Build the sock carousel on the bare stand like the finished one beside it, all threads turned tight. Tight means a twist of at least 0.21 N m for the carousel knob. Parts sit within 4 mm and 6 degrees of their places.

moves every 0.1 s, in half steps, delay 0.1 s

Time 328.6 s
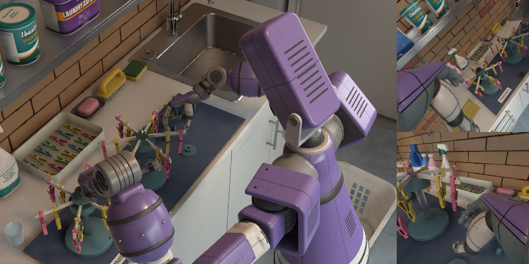C542 R484843625485584447402493517036t515521624i523572625m506572625r490540566e588800635 L450756471500600500562500422090t515506624i523401625m506401625r490460566e495765418

R520506490537490493500
R517506489536490492500
R517506489537490493500
R519508488537490493500
R520510490536490492500e504486504
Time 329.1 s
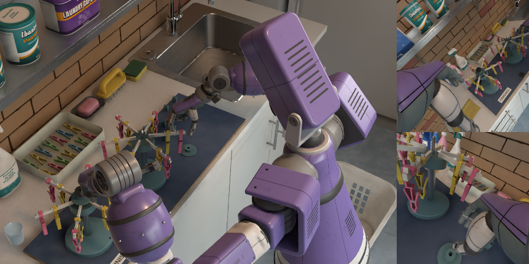C542 R490845624494597477400496506036t515521624i523572625m506572625r490540566e591796636 L450756471500600500562500422090t515506624i523401625m506401625r490460566e495765418

R520514490536490492500e500490503
R514522492527494494500
R509532495514496498500
R503528497504498499500
R500514500
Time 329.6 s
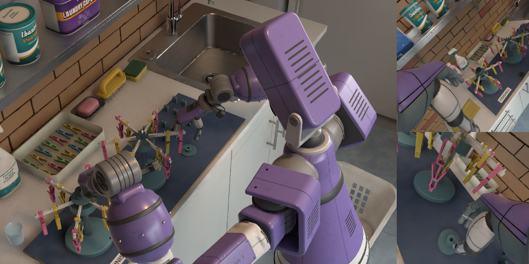C542 R494850622500600500400500499036t515521624i523572625m506572625r490540566e591796636 L450756471500600500562500422090t515506624i523401625m506401625r490460566e495764418

hold
hold
R500504500
R501520501
R501538501
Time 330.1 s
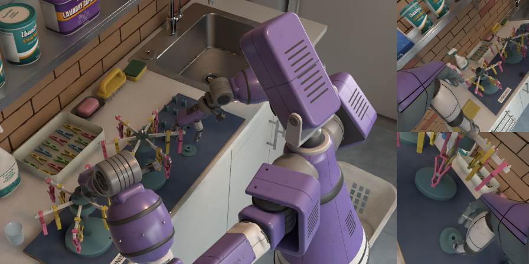C542 R493852622500600500400500499036t515521624i523572625m506572625r490540566e591797636 L450756471500600500562500422090t515506624i523401625m506401625r490460566e495764418

R500542500
R501536499
R501522499
hold
hold
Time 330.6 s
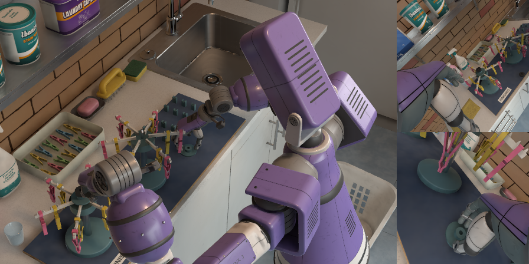C542 R494860622500600500400500499036t515521624i523572625m506572625r490540566e591800635 L450756471500600500562500422090t515506624i523401625m506401625r490460566e495764418

hold
Rt500504501i500495500m500495500
hold
Rt500504500i500495500m500495500
Rt500505500i500495500m500495500
Rt500505500i500495500m500495500
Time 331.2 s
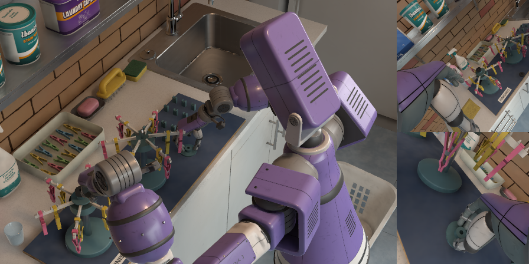C542 R494860622500600500400500499026t515526624i524566625m506566625r490540566e591800635 L450756471500600500562500422090t515506624i523401625m506401625r490460566e495764418

Ri500495500m500495500
Rt500505500i500495500m500495500
Rt499500500i500495500m500499500
Rt500504499i500499499m500498499
Rt500510497i499497499m500496498r500500499
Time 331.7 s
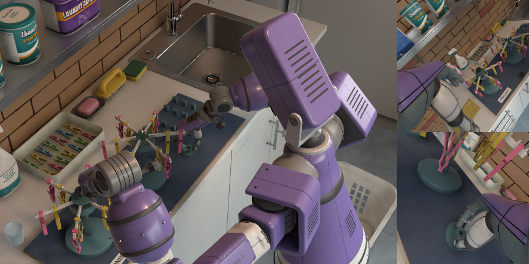C542 R494860622500600500400500499019t515528625i524561626m506562626r490540566e591800635 L450756471500600500562500422090t515506624i523401625m506401625r490460566e495764418

Rt501516495i499496498m500494497r500500497
Rt501516495i499493498m500493497
R500492500m500492497r500500497
R500478500t501514496i499492498r500500497
R499462501
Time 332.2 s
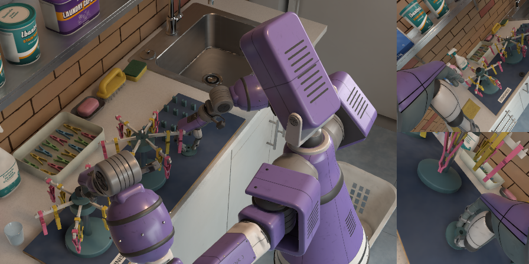C542 R494858622500600500400500499016t516531624i524562625m507562625r490540562e591799635 L450756471500600500562500422090t515506624i523401625m506401625r490460566e495764418

R500456500m499492497r500500497
R499456499
R500468500r500501497
R500480500
hold
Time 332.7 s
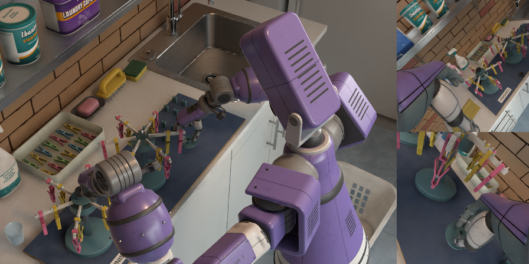C542 R494849622500600500400500499016t516531624i524561626m506562625r490541558e591796636 L450756471500600500562500422090t515506624i523401625m506401625r490460566e495764418

R500498500r500501498
hold
hold
R490476493500492500500
R482448484500484500500
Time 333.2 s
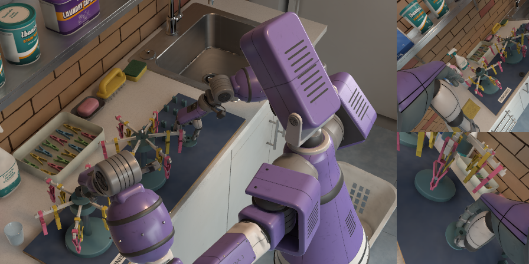C542 R493848622500600500400500497016t516531624i524561626m506562625r490542556e591796636 L450756471500600500562500422090t515506624i523401625m506401625r490460566e495764418

R471420475500476500500
R467408470499470499500
R463396469497466500500e445468505
R463394469499466501500
R465396467500468500500
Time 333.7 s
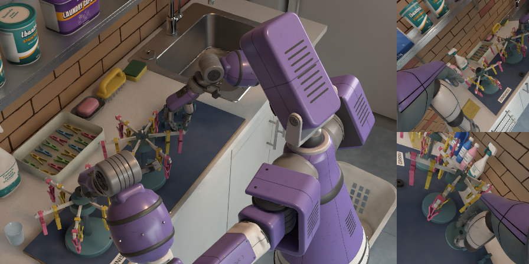C542 R485823615500600499404500471016t516531624i524561626m506562625r490542556e579789638 L450756471500600500562500422090t515506624i523401625m506401625r490460566e495764418

R462396464499466499500
R455404460499464499500
R445418452497464500500
R432444441497464500500
R422472433499466501500
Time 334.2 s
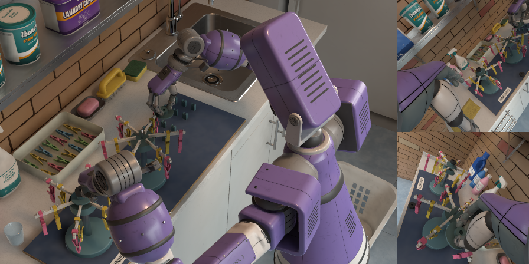C542 R472801603501600498418499443016t516531624i524561626m506562625r490542556e556781632 L450756471500600500562500422090t515506624i523401625m506401625r490460566e495764418

R425500433500470500500
R439516445500476500500
R466530469500486500500
R488534490e495510494
R500524503
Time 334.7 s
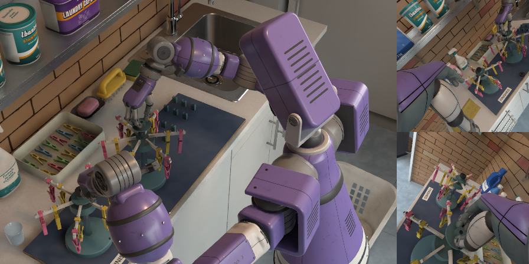C542 R459805592502600498430500429016t516531624i524561626m506562625r490542556e541781623 L450756471500600500562500422090t515506624i523401625m506401625r490460566e495765418

hold
R500500500
hold
hold
R500504500499500501500
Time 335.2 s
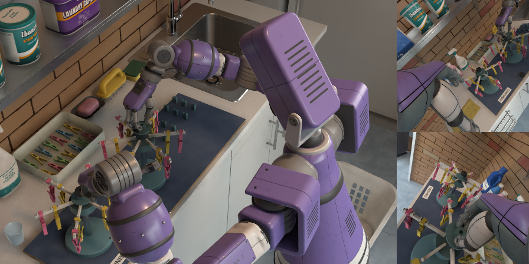C542 R459806592502600498430499429016t516531624i524561626m506562625r490542556e542781623 L450756471500600500562500422090t515506624i523401625m506401625r490460566e495765418

R499510501497500503500i498492497r500501500
R499512501
R500510500
R500508500
R500508500
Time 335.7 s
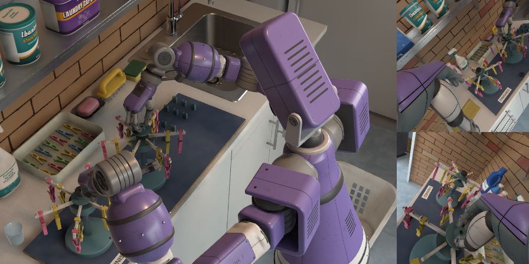C542 R459808592500600496430498429016t516530624i523561625m506562625r490543556e543783623 L450756471500600500562500422090t515506624i523401625m506401625r490460566e495765418

hold
hold
hold
R500508500
R500518500
R500524500
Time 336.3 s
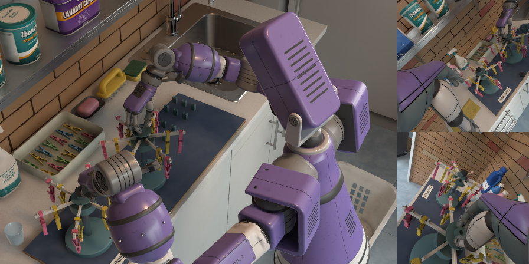C542 R459810592501600496430498429016t516530624i523561625m506562625r490543556e543784623 L450756471500600500562500422090t515506624i523401625m506401625r490460566e495765418

R500520500
R500512500
hold
hold
Rt500510497i499494498m500495498
Rt500504499i500498499m500498499
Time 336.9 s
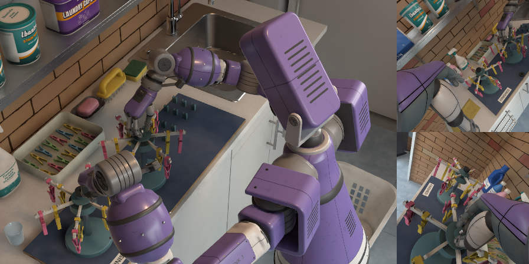C542 R459814592500600496430498429016t516530624i523561625m506562625r490543556e543786623 L450756471500600500562500422090t515506624i523401625m506401625r490460566e495765418

Rt500499500i500501500m500501500
Rt500499500i500502500
Rt500499500i500502500m500502500
Rt500498500i500502500m500502500
Rt500495500i500506500m500507500r500499502
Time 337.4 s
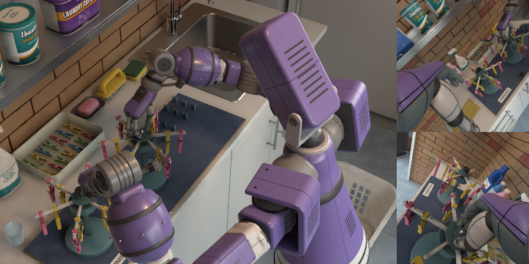C542 R459814592500600496430498429021t515528624i524563625m506564626r490543556e543786623 L450756471500600500562500422090t515506624i523401625m506401625r490460566e495765418

Rt500490500i500511500m500511500r500499505
Rt500491500i500511500m500511500r500499505
Rr500499505
Rr500499505
Rr500499504
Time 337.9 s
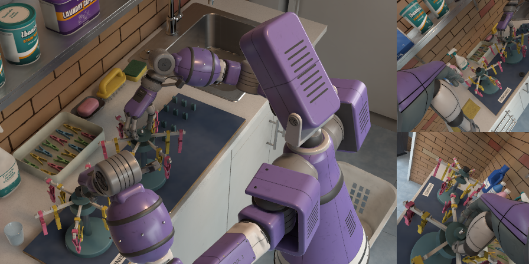C542 R459813592500600496430498429042t515518624i524575625m506576626r490542561e543786623 L450756471500600500562500422090t515506624i523401625m506401625r490460566e495765418

R500496500r500499503
R500478497
R503458489500502500500
R515462457500512500500
R527476420501522499500
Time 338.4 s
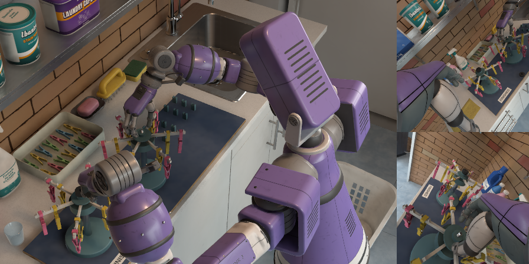C542 R459809591501600496429498429044t515517624i524576625m506577626r490540566e543784623 L450756471500600500562500422090t515506624i523401625m506401625r490460566e495765418

R534492398501526499500
R535498394500528500500
R536504388500530500500
R535512394501532499500
R531534404501536499500
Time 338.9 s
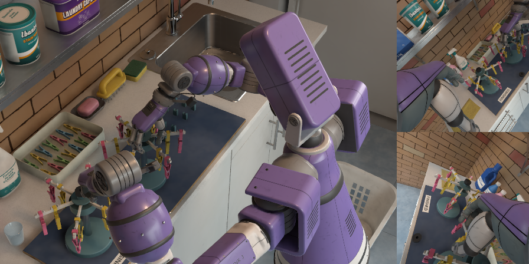C542 R468807564500600498414499450044t515517624i524576625m506577626r490540566e541785622 L450756471500600500562500422090t515506624i523401625m506401625r490460566e495765418

R526558419500538500500e477524472
R518584448500538500500e488538475
R510600475500536500500
R503612494501532499500
R498614504501530499500
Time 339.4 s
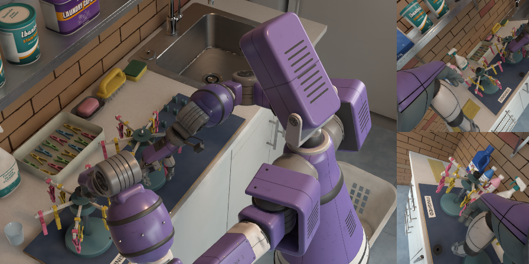C542 R473826549500600499402500481044t515517624i524576625m506577626r490540566e539796615 L450756471500600500562500422090t515506624i523401625m506401625r490460566e495765418

R498608510500528500500
R498596510500522500500
R500578506501514501500
R500552503e507518493
R500524500e503504497
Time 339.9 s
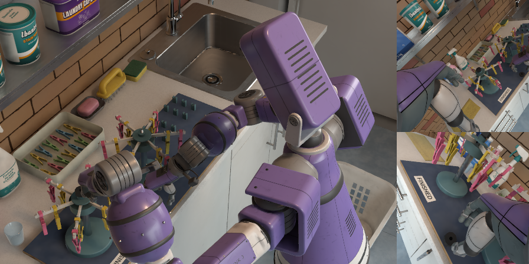C542 R473851551500600500400500500044t515517624i524576625m506577626r490540566e543808612 L450756471500600500562500422090t515506624i523401625m506401625r490460566e495765418

hold
hold
hold
R500520500
R499540499499500499500
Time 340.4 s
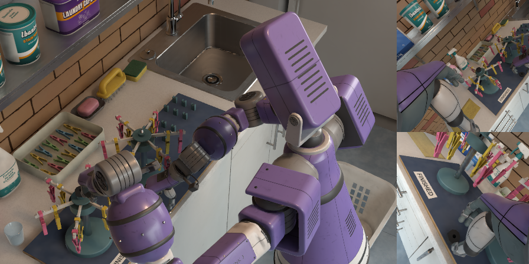C542 R473853551499600500400499500044t515517624i524576625m506577626r490540566e544808611 L450756471500600500562500422090t515506624i523401625m506401625r490460566e495764418

R500546497
R499536499
R500522500
R500506500
hold
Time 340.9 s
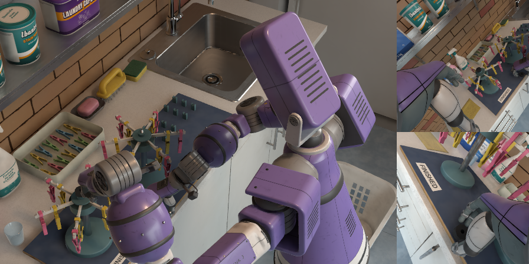C542 R473861550500600500400500499044t515517624i524576625m506577626r490540566e545812610 L450756471500600500562500422090t515506624i523401625m506401625r490460566e495764418

hold
Rt500503500i500497500m500497500
Rt500505500i500495500m500495500
Rt500505500i500495500m500495500
Rt500505500i500495500m500495500
Rt500504500i500495500m500495500
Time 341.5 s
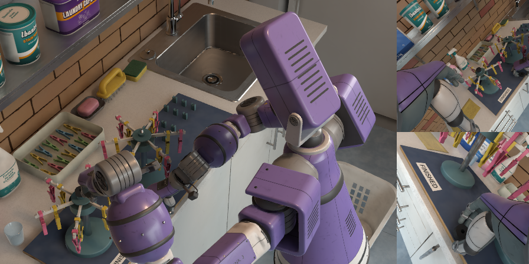C542 R473861550500600500400500500035t515522624i524571625m506572626r490540566e545812610 L450756471500600500562500422090t515506624i523401625m506401625r490460566e495764418

Rt500504500i500495500m500495500
Rt500504500i500495500m500494500
Rt499500500i500499500m500494500
Rt500506498i500498499m500498498
Rt501514496i499495498m500496497r500500497
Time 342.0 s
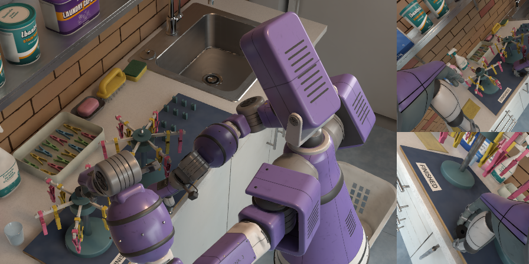C542 R473861550500600500400500500028t515523625i524566626m506566626r490540566e545812610 L450756471500600500562500422090t515506624i523401625m506401625r490460566e495764418

R500498500t502520495i499492498m500494497
R500486500t501517495m500492497r500500497
R500470500t501516496r500500497
R500458500m500491497r500500497
R500454500
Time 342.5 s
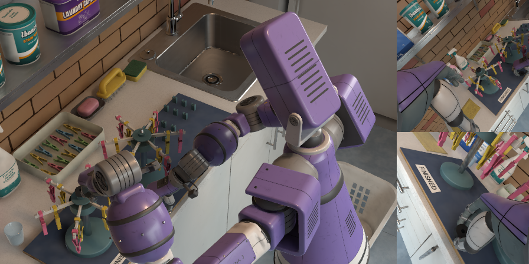C542 R473858550500600500400500500025t515527624i524566625m506567625r490540562e545811610 L450756471500600500562500422090t515506624i523401625m506401625r490460566e495764418

R500462500r500501497
R500474500e488482505
R500488500e493488504
Rr500501498
hold
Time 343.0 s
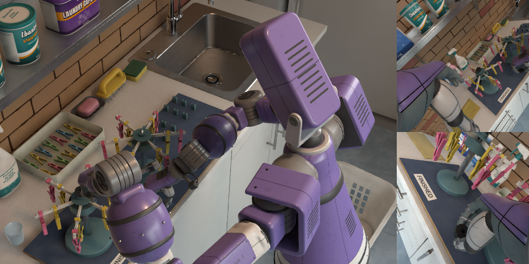C542 R473850550500600500400500500025t515527624i524566625m506567625r490541558e543807612 L450756471500600500562500422090t515506624i523401625m506401625r490460566e495765418

hold
R502474496500492500500r499501499
R502446490500482500500
R503416486500474500500
R505400485500468500500
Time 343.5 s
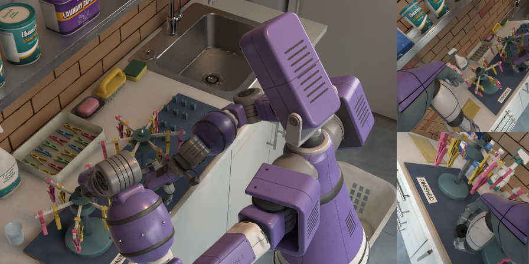C542 R473843549500600500400500491025t515527624i524566625m506567625r489543556e541802613 L450756471500600500562500422090t515506624i523401625m506401625r490460566e495764418

R503392492500464500500
R500398503501462499500e488432522
R492410524501460499500
R483424546499460499500
R476440568499462499500
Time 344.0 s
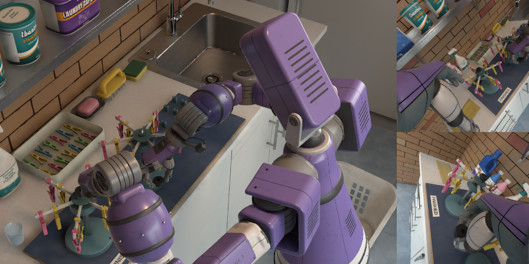C542 R473818551500600501409501459025t515527624i524566625m506567625r489543556e539787619 L450756471500600500562500422090t515506624i523401625m506401625r490460566e495764418

R471452587500464500500
R468462598500464500500
R466468602500464500500
R466468602500464500500
R468470601500466500500
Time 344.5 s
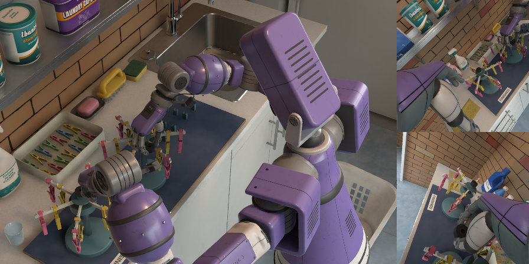C542 R465806574501600500427501432025t515527624i524566625m506567625r489543556e543781624 L450756471500600500562500422090t515506624i523401625m506401625r490460566e495765418

R472484585500470500500
R477498570501474501500
R487518542501484501500
R494528517t502516496i498492497
R499522501
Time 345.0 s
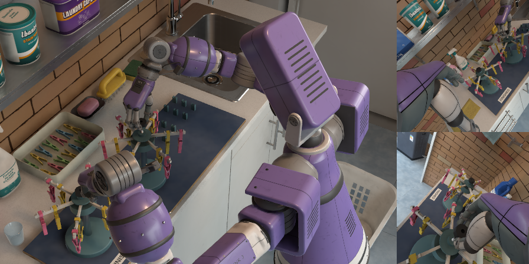C542 R459805592500600499443500418025t515527624i524566625m506567625r489543556e539779621 L450756471500600500562500422090t515506624i523401625m506401625r490460566e495765418

R500510500
hold
hold
R500504500501500499500
R501510501
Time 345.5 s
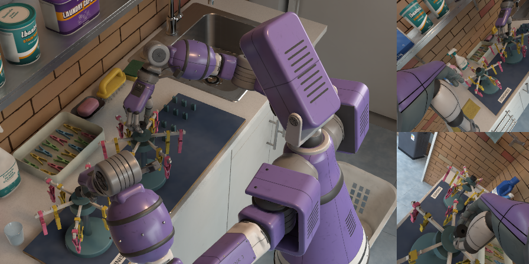C542 R459807592500600500443500418025t516526624i523566625m506566625r489543556e539780621 L450756471500600500562500422090t515506624i523401625m506401625r490460566e495764418

R501510501501500499500
R500508503
R500506500
R500508500
R500510500
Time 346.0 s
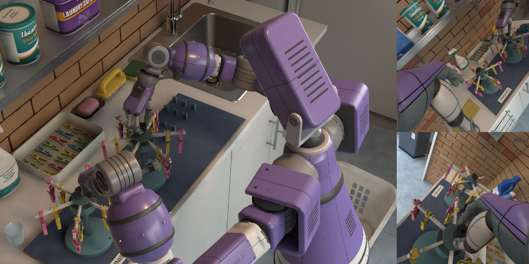C542 R459809592501600501443501418025t516526624i523566625m506566625r489543556e540781621 L450756471500600500562500422090t515506624i523401625m506401625r490460566e495764418

R500508500
hold
hold
R500502500500532500500
R500502500500568500500
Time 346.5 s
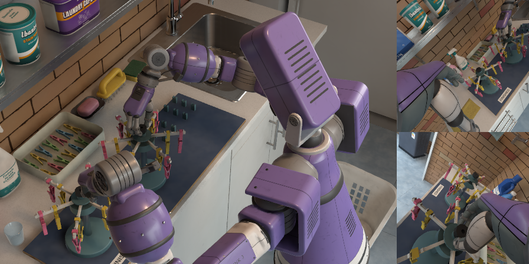C542 R459811592501600501442501419025t516526624i523566625m506566625r489543556e541782622 L450756471500600500562500422090t515506624i523401625m506401625r490460566e495764418

R501502501500592500500t501518495e545498534
R501502501500604500500
R500502500500610500500
R500502500500612500500
R500502500500614500500
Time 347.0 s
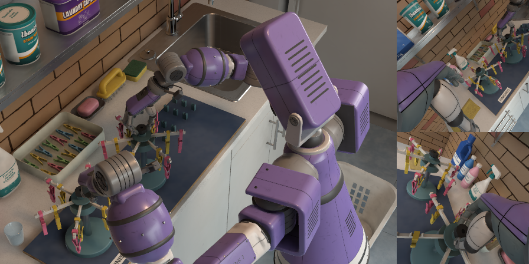C542 R459811592502600500400502492025t515527624i523566625m506567625r489543556e547780627 L450756471500600500562500422090t515506624i523401625m506401625r490460566e495764418

R500502500500614500500
R500502500501616501500
R500502500501616499500e432488438
R500502500501616499500e431462433
R499502499501616499500e433436431
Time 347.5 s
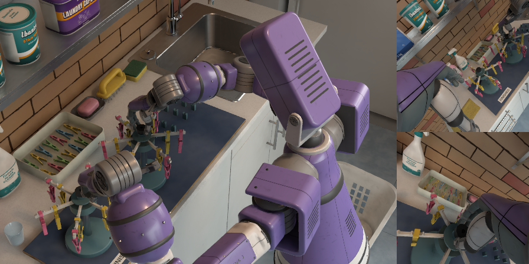C542 R459811592500600498441502581025t515527624i523566625m506567625r489543556e532777614 L450756471500600500562500422090t515506624i523401625m506401625r490460566e495764418

R500502500501616499500e438428424
R500502500501614499500e445426414
R500502500500604500500e455434413
R500502500500586500500e466454419
R500500500500556500500
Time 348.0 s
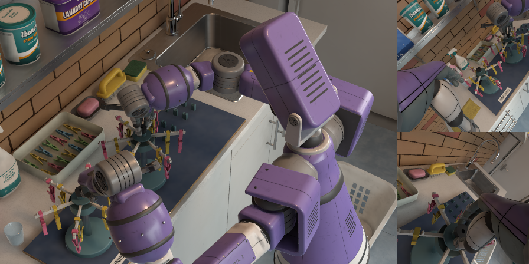C542 R459811592499600499535501594025t515527624i523566624m506567625r489543556e519760593 L450756471500600500562500422090t515506624i523401625m506401625r490460566e495764418

hold
hold
hold
R501502499500498500500t502514497i500493499m499492498
R501502499500496500500t501505499i500498500m500497499
